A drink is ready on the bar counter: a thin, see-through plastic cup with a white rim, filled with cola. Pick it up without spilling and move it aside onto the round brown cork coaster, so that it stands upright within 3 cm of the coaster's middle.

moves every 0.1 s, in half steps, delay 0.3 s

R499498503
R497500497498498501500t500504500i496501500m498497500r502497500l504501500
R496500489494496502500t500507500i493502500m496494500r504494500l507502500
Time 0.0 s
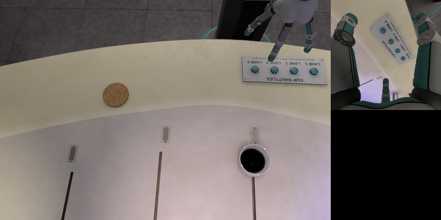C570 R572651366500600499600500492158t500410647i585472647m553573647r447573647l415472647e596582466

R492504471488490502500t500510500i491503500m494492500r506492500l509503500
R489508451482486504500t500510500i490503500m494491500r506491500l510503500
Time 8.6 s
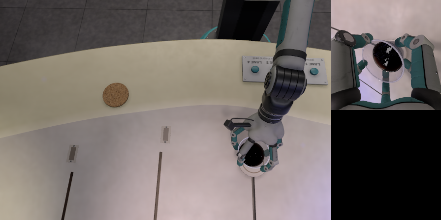C570 R550681283488587452574541554081t500446646i541487647m528537646r474536647l448483646e582616412

R424490544500512500500
R415490549500514500500
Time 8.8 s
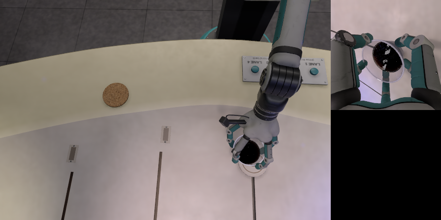C570 R546680286487587452575541552081t500446646i541487647m528537646r474536647l448483646e581615413

R410494553500516500500
R406492552500516500500
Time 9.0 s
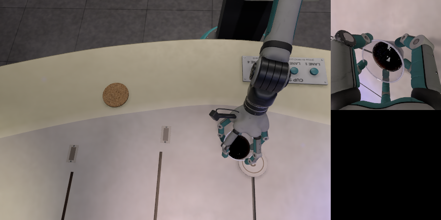C570 R538679290485587453577541549081t500446646i541487647m528537646r474536647l448483646e579613416

R406494552500516500500
R407496554500516500500
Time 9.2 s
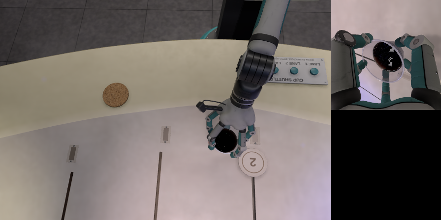C570 R531679293483587453579540546081t500446646i541487647m528537646r474536647l448483646e576611418

R407496554500516500500
R407496554500516500500
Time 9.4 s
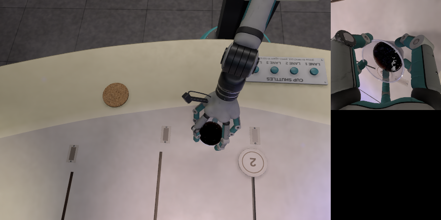C570 R519678300480587454582540540081t500446646i541487647m528537646r474536647l448483646e573610421

R406498552501516502500
R406500552501516502500
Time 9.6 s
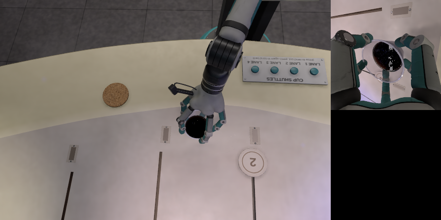C570 R509678306477587456585540535081t500446646i541487647m528537646r474536647l448483646e570609423

R407500554500514500500
R407500554500514500500
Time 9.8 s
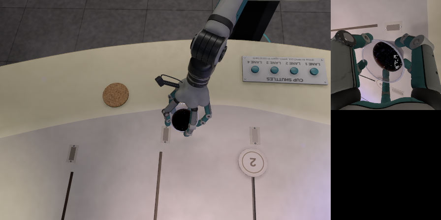C570 R501678310476587457586540531081t500446646i541487647m528537646r474536647l448483646e567609425

R407500554500516500500
R408502551501516502500
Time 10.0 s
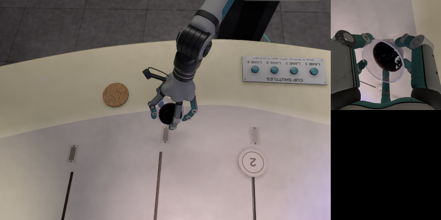C570 R488678316472587459588540525081t500446646i541487647m528537646r474536647l448483646e563610426

R408504551501516502500
R408504551500516500500
